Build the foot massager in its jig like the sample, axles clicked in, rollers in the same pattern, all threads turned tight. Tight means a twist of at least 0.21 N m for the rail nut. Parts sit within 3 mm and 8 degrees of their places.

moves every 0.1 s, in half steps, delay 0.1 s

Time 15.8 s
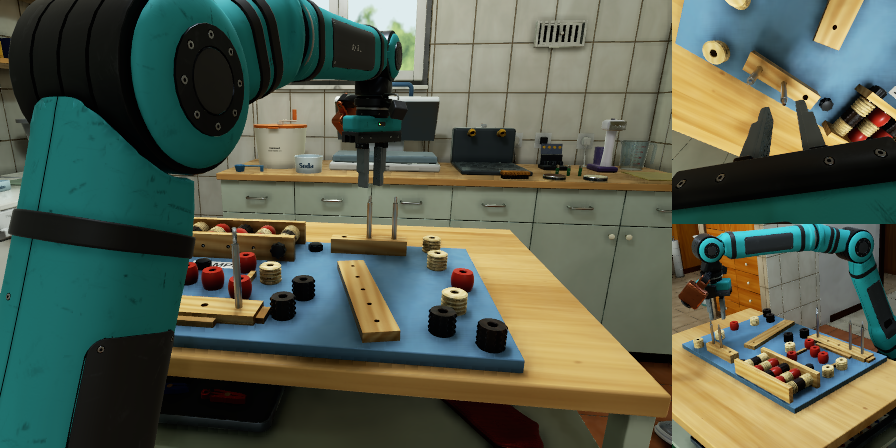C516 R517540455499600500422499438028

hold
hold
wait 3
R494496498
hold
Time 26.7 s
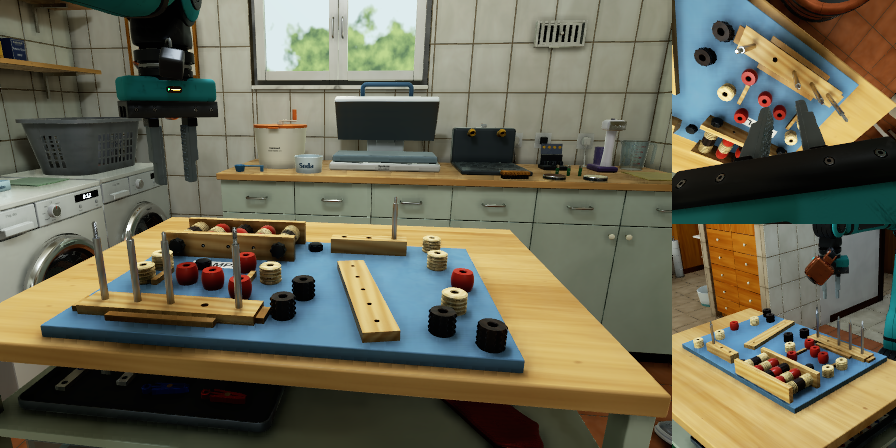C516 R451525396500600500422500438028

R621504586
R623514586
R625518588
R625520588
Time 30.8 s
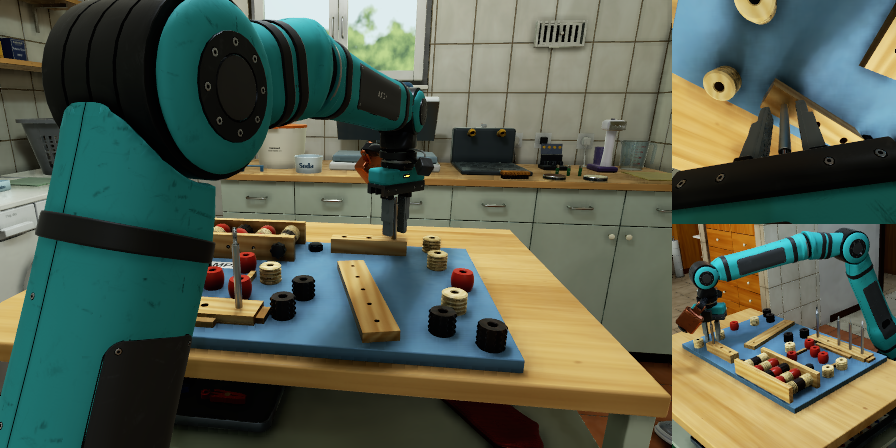C516 R529563454500600500422500438020

hold
hold
R498484498
R498460498
R496430496
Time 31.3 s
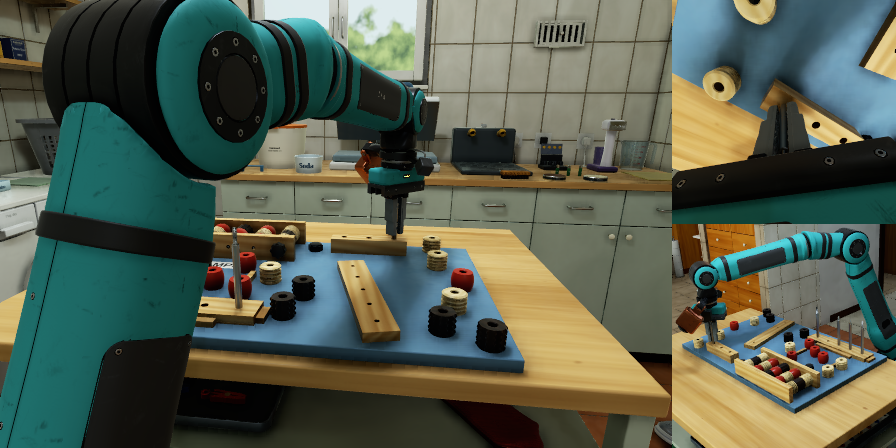C516 R529563454500600500422499438009

R494404494
R483398475
R466406447
R445434416
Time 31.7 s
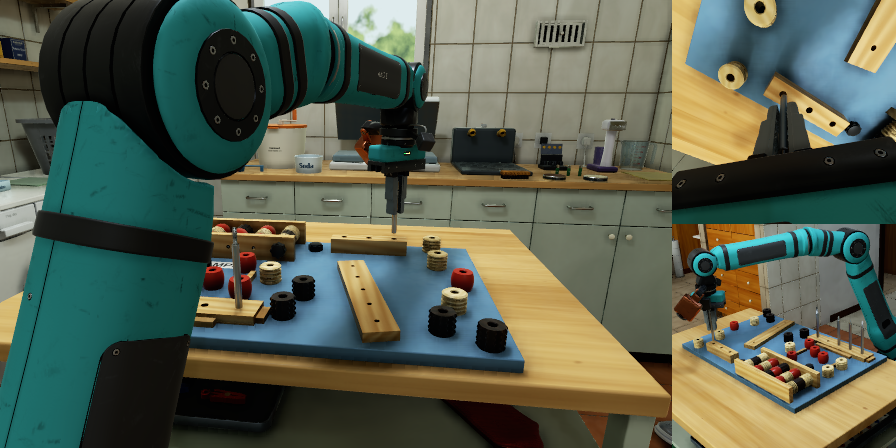C516 R529550453500600500422500438009

R426466395
R412494391
R402510394
R393514400500500500500
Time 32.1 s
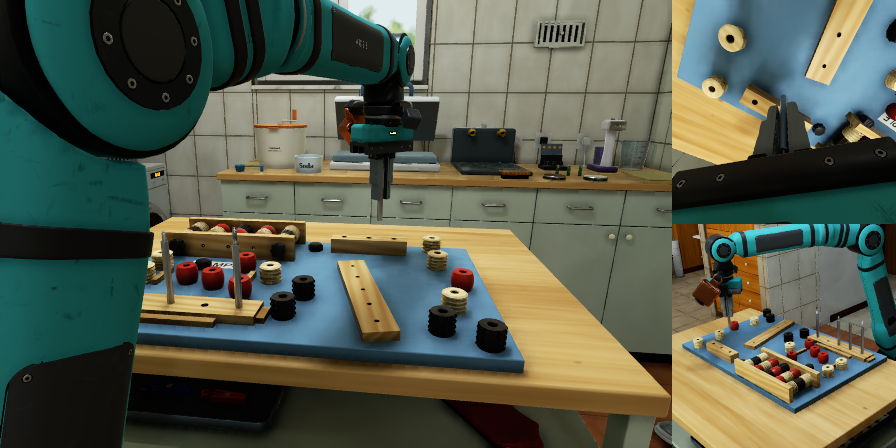C516 R518543438500600500422500438009

R387516406
R383514410
R383514410
R383514410
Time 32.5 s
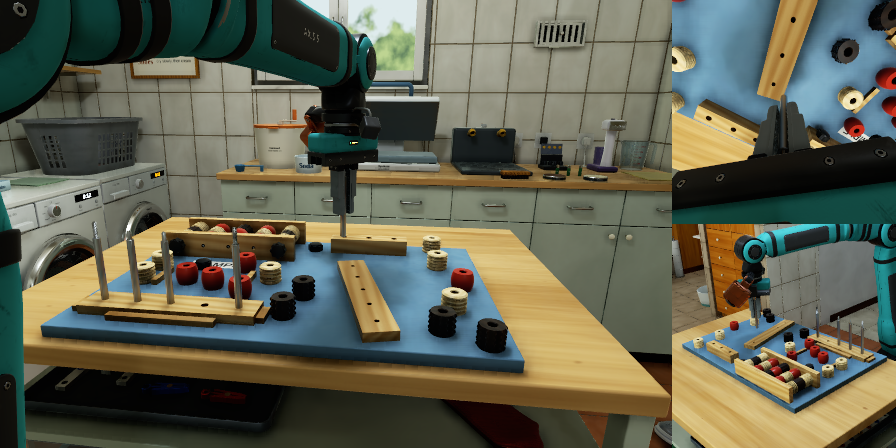C516 R498546421500600500422500438009

R383514410
R383514412
R383514412
R383514412
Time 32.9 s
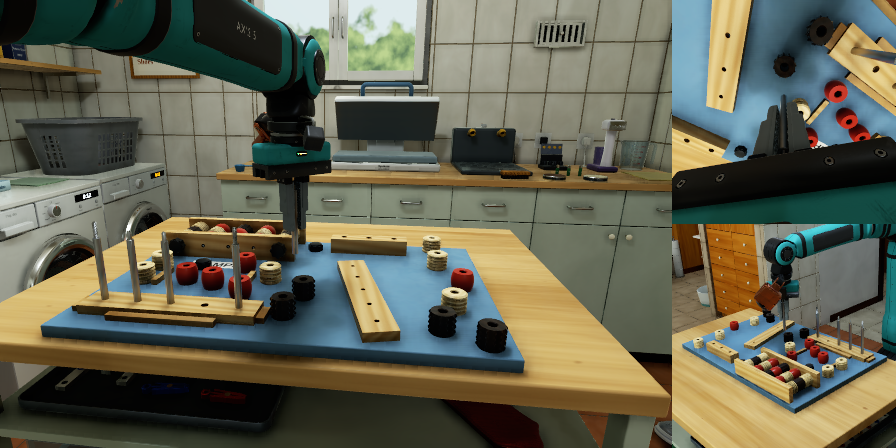C516 R482549408500600500422500438009

R383516412
R393518416
R407520427
R432522448
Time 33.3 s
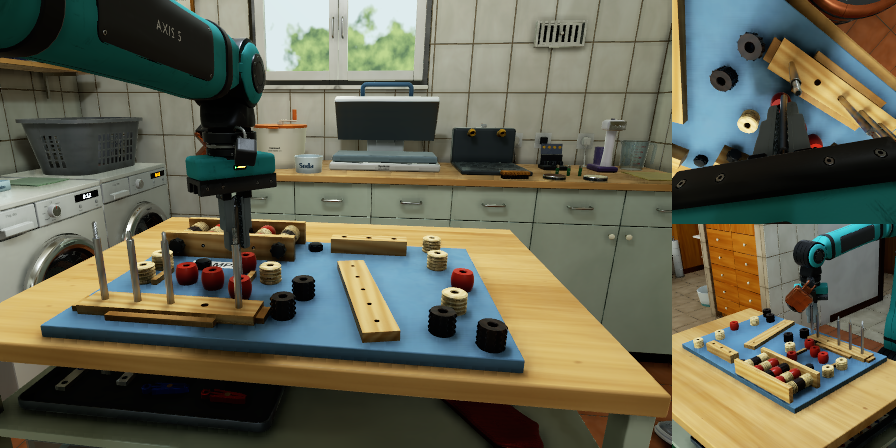C516 R463552394501600500422501438009

R461524471
R484520487
R496514496
hold
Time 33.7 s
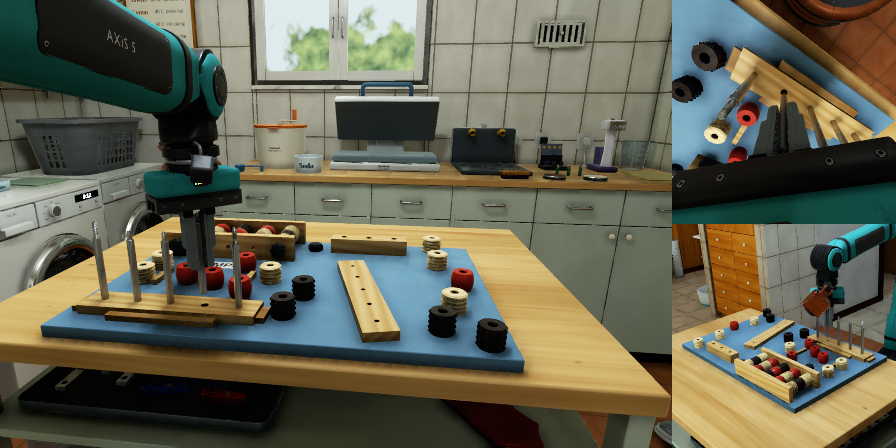C516 R454556388500600500422500438009

hold
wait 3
R502498498
hold
hold
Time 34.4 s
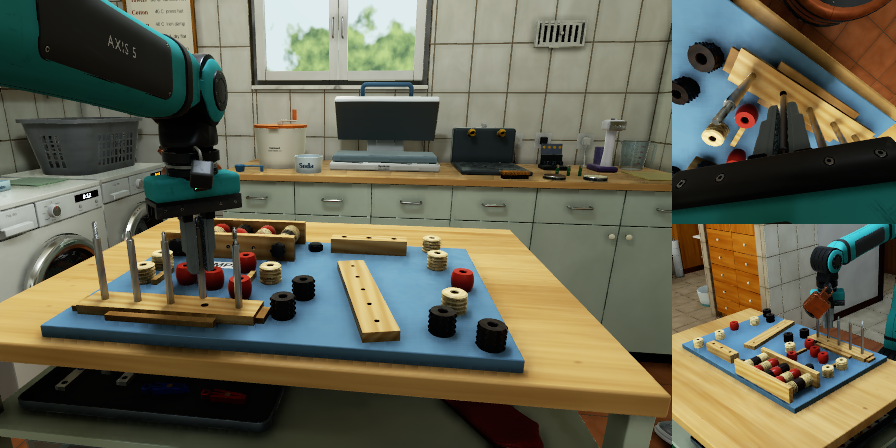C516 R454557387500600500422500438009

R502498498
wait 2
R500502498
R500506500
R500512500
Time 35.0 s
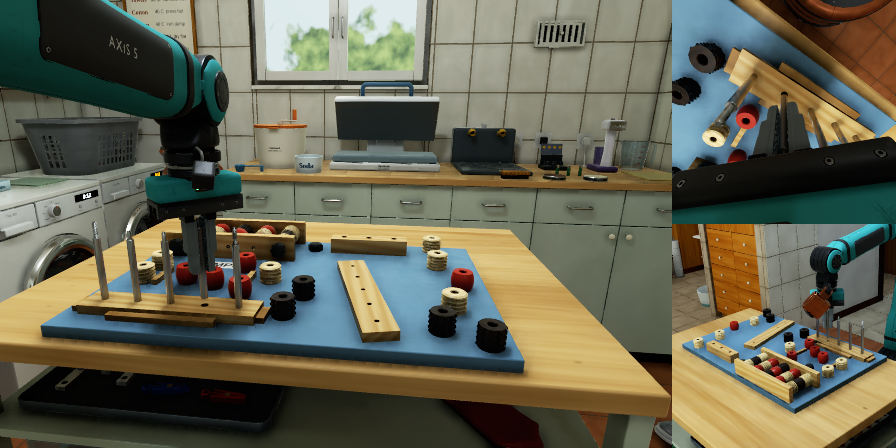C516 R454557387500600500422500438009

R500514498
R500514498
R500512498
R500508498
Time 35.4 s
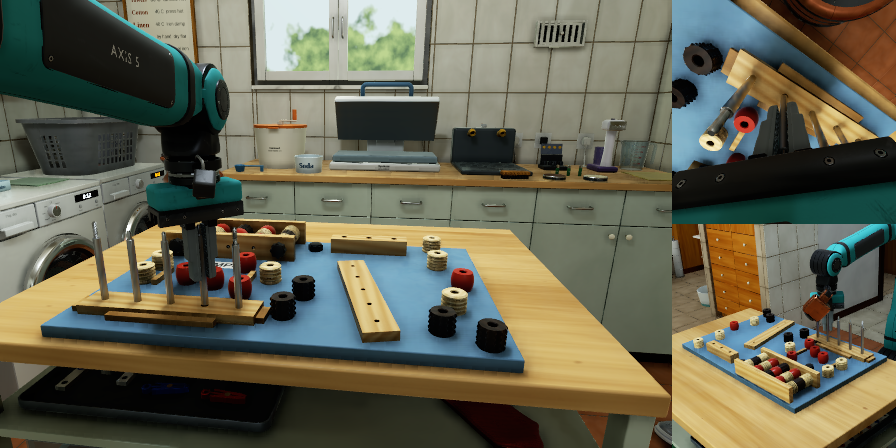C516 R454559388500600500422500438009

hold
hold
R500498498
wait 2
R500504498
R500510498
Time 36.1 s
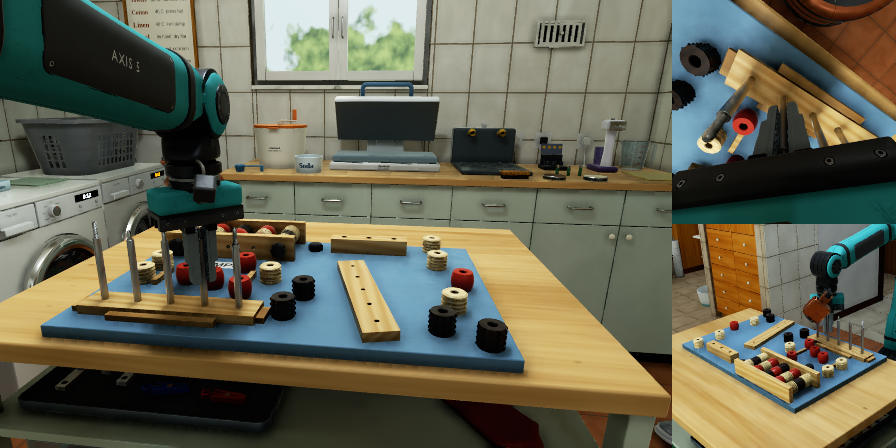C516 R454561388500600500422500438009

R500514498
R500514498
R500512498
R500516498
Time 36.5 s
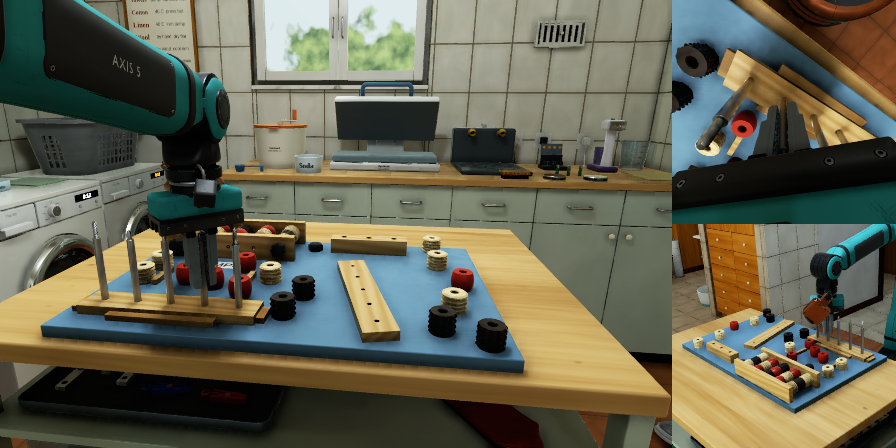C516 R454562388500600500422500438009

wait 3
R500506498
R500498498
R502494498
R502490498
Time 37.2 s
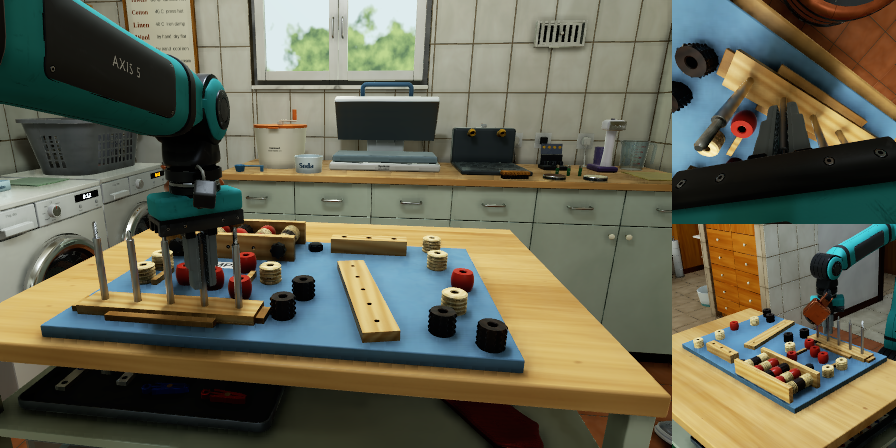C516 R454562388500600500422500438009

hold
R500490498
hold
hold
hold
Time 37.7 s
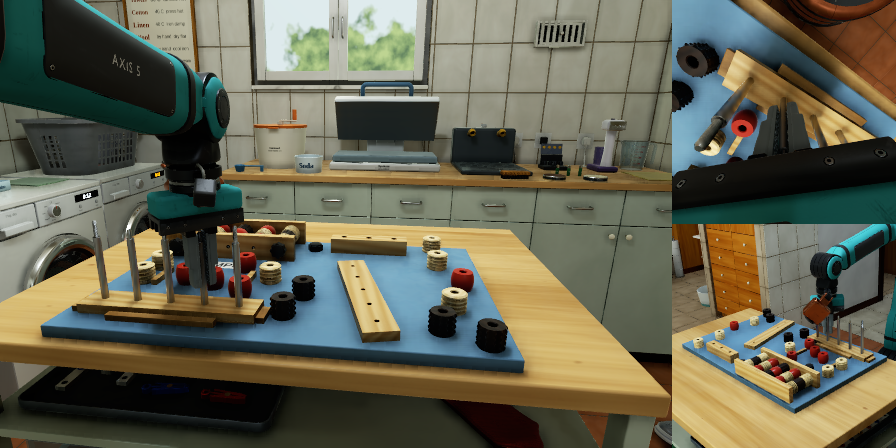C516 R454562388500600500422500438009

R500498498
R500502498
hold
hold
hold
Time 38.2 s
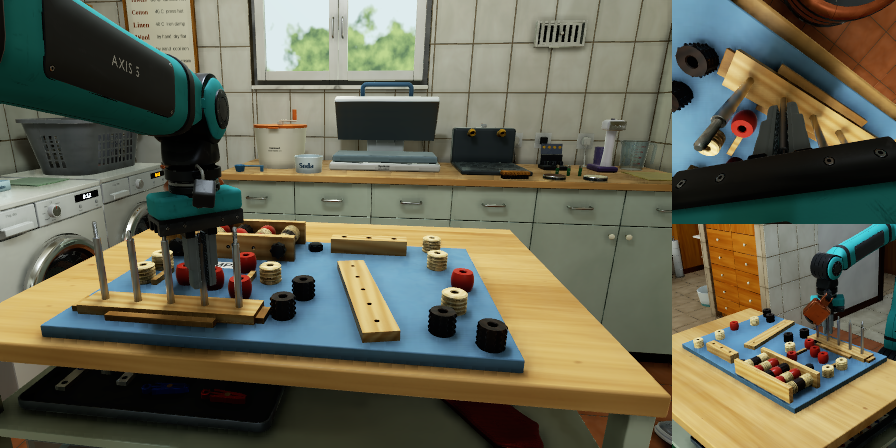C516 R454562388500600500422500438009

R500498498500500500540
hold
hold
hold
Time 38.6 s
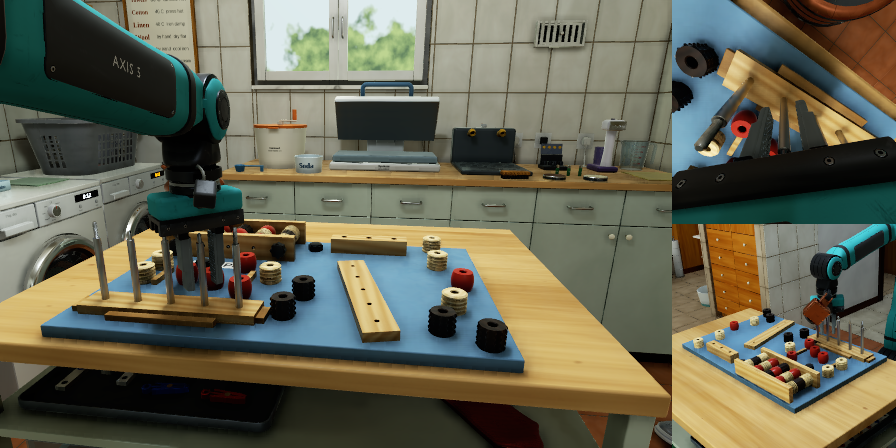C516 R454562388500600500422500438039

R500494498
R500470498
R500440498
R500404498
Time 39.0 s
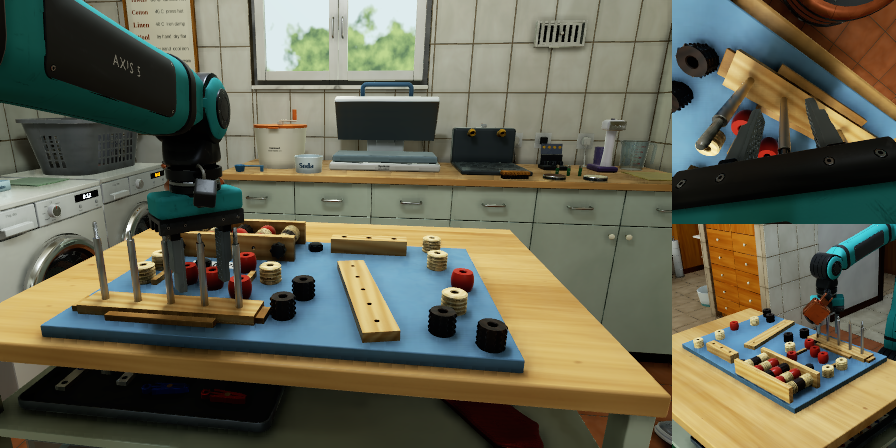C516 R454561388500600500422500438049

R498384500
R482382513
R461400531
R436450554
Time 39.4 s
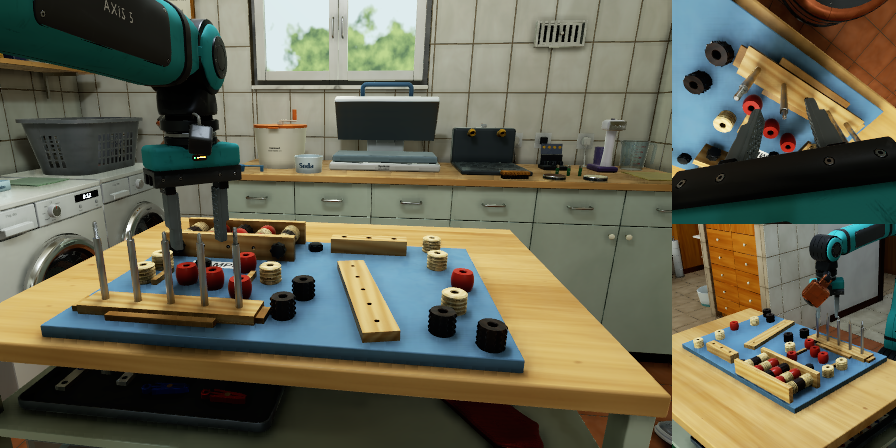C516 R454545388500600500422500438049

R420502569
R409544575500500500500
R407564577
R407570575
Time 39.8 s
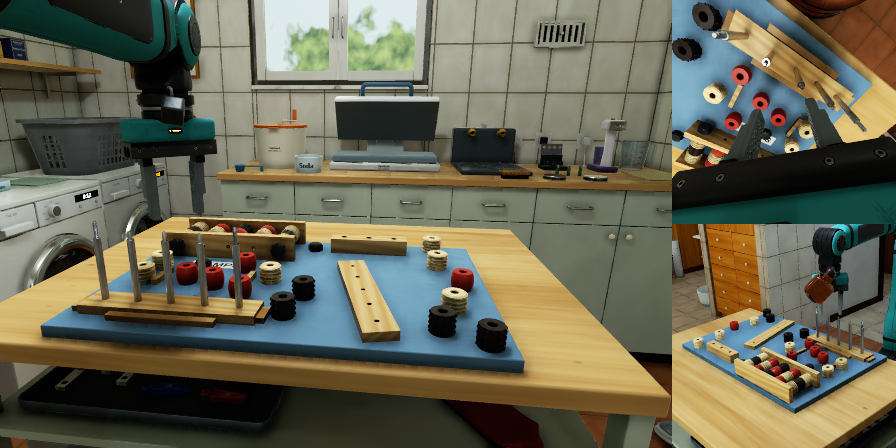C516 R443541398500600500422500438049

R409572575
R413570571
R424568563
R446556542
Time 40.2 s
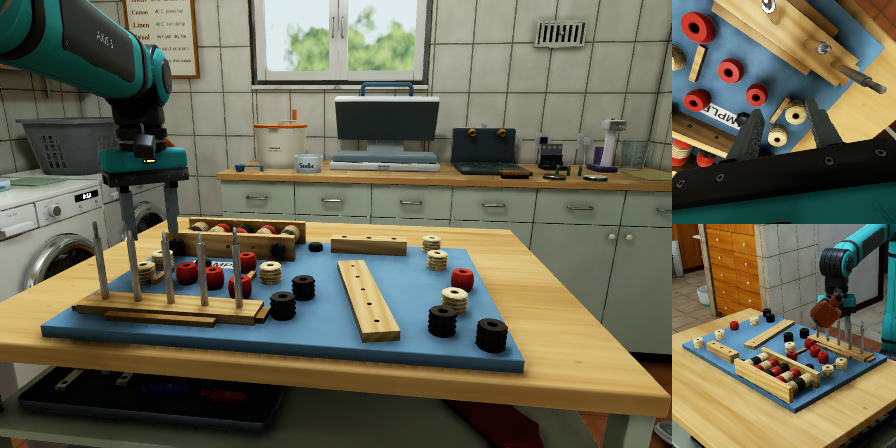C516 R428552411501600500422500438049

R469544523
R490526508
hold
hold
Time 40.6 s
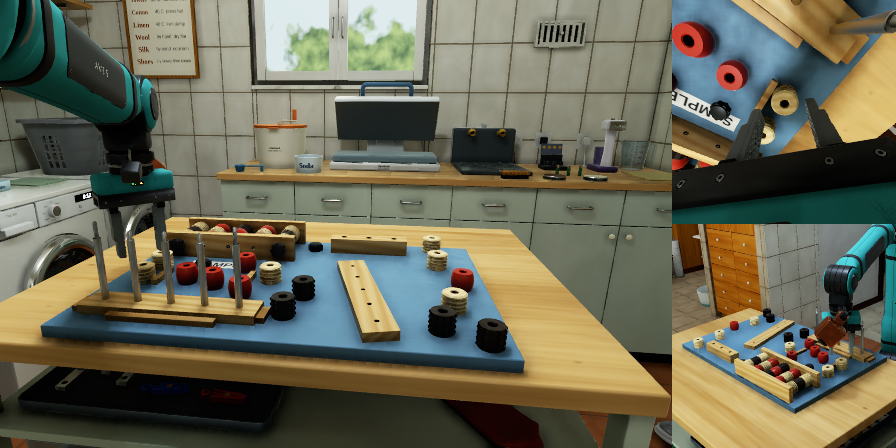C516 R421561416500600500422500438049

R500498498
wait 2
R500510498
R500522498
R500532498
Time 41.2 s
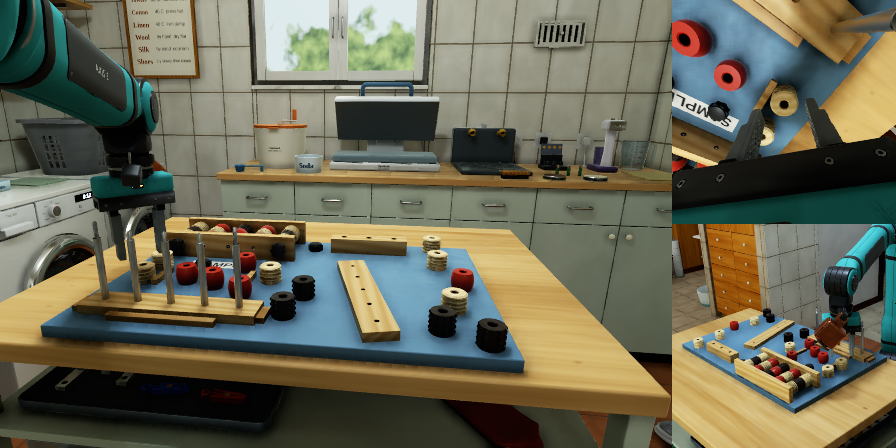C516 R420562416500600500422500438049

R500532498
R502522498
hold
hold
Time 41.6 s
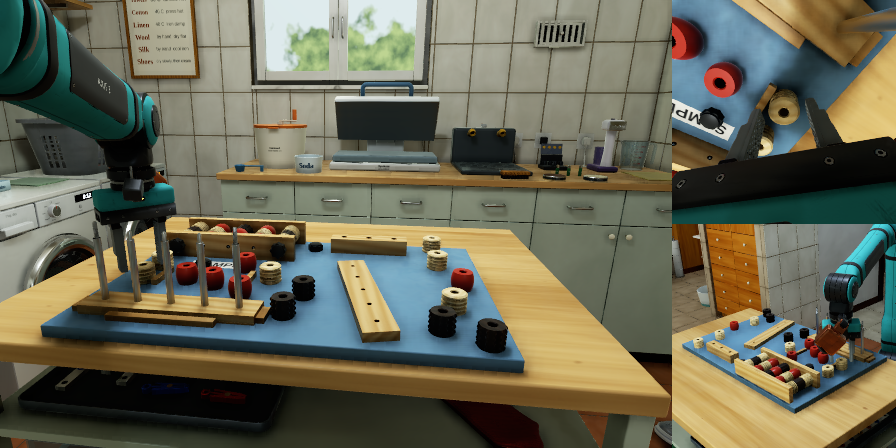C516 R420567417500600500422500438049

R500498498
hold
hold
R500498498500500500460
R500498498500500500460
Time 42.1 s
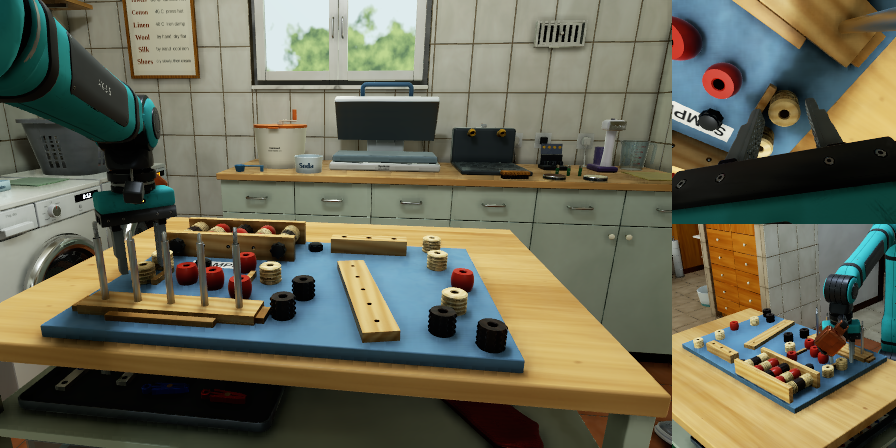C516 R420567417500600500422500438048

R500498498500500500463
hold
R502484498
R502460498
R502426498
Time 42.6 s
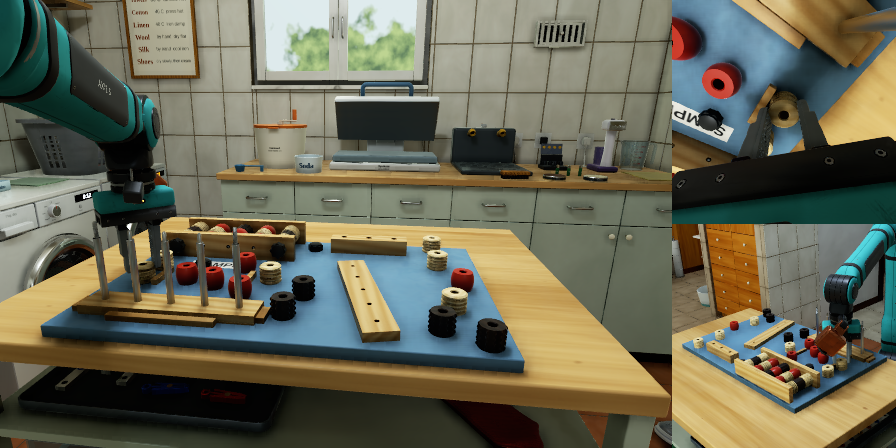C516 R420567417500600500422500438031

R500394496
R498378486
R497372470
R494380448
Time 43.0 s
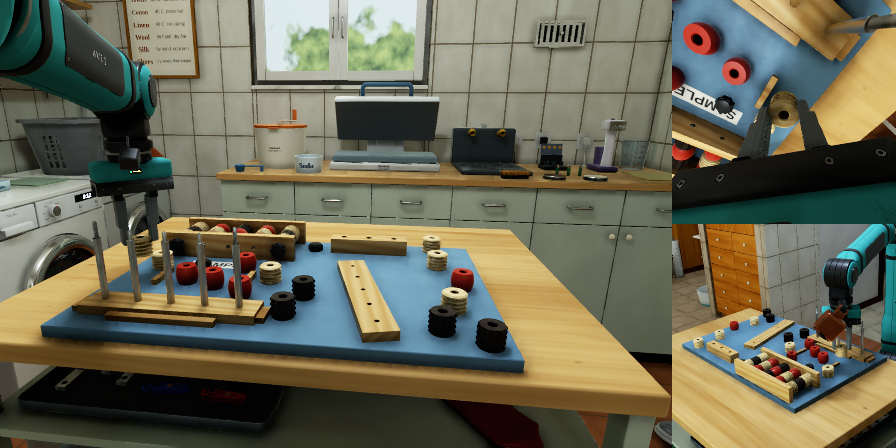C516 R420553416500600500422500438031

R491394424
R489412406
R488432392
R487460401
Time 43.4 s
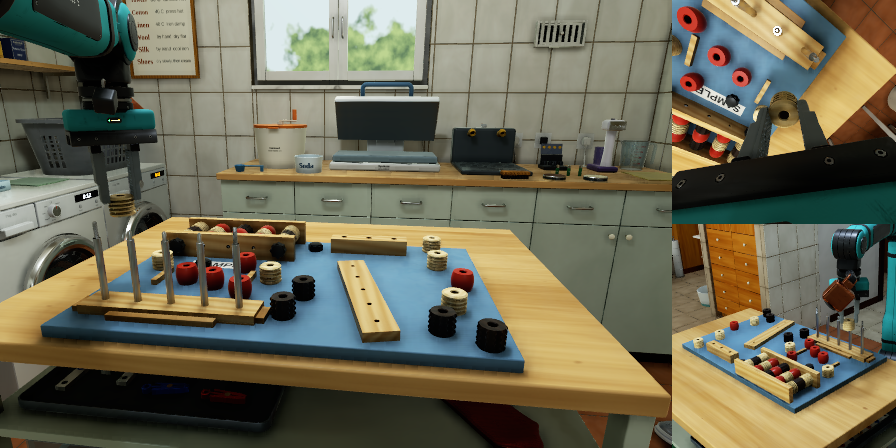C516 R419535406500600500422500438031

R491496428
R495518460
hold
hold
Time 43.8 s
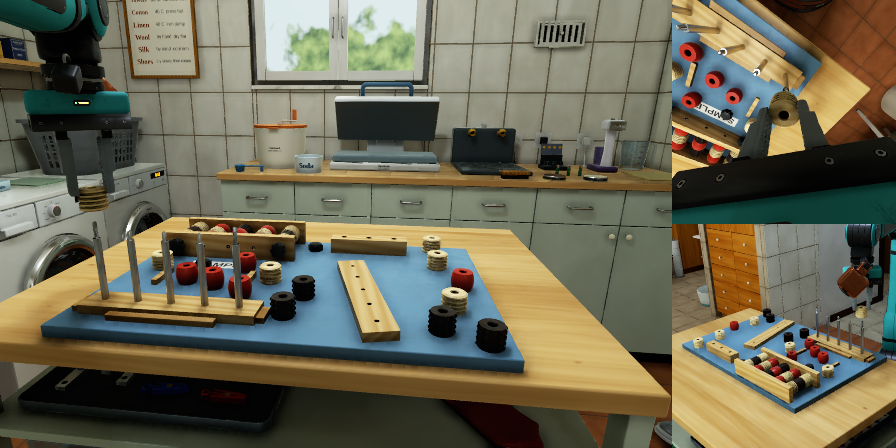C516 R417532393500600500422500438031

hold
hold
R502512496
R502526496
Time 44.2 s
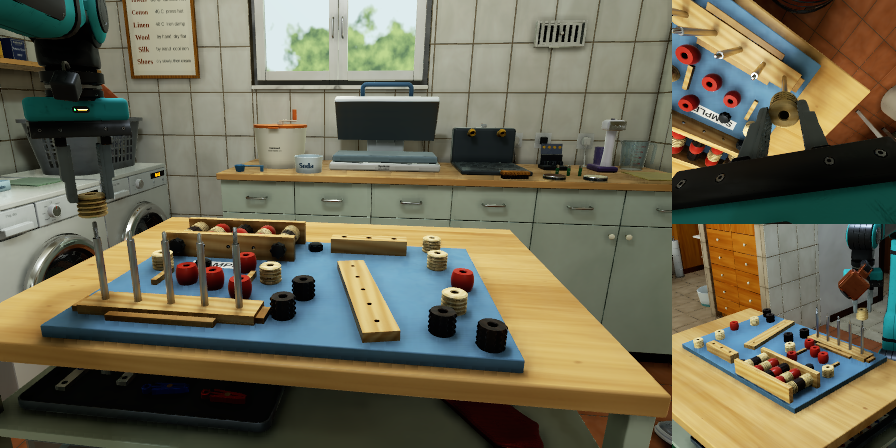C516 R417533392500600500422500438031

R502538496
R502544496
R500552496
R500564496
